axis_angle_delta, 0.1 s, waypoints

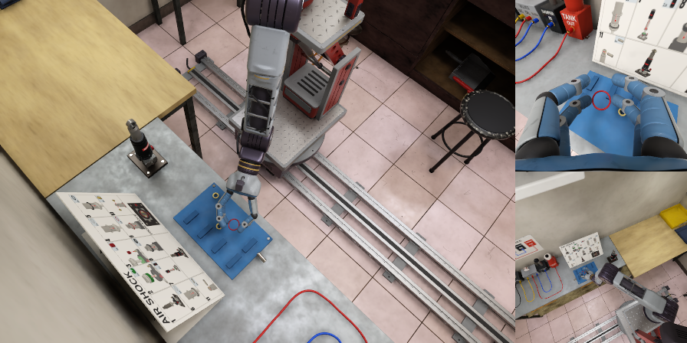R 703 373 909, 74 40 -54, 47 -88 -1, 30, tips 18 -23 146, 18 23 147, -18 23 147, -18 -23 147. Base. Camera 917 601 1907, -34 -27 -90, -70 71 6

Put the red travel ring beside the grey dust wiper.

position: 0.7 -9.2 5.0; rotation: 0.01 0.00 -1.00 8.5; thumb: 0.0 0.0 -0.1; index: 0.0 0.0 0.0; middle: 0.0 -0.1 0.0; ring: 0.0 0.2 0.0
base: 0.0 0.0 0.0
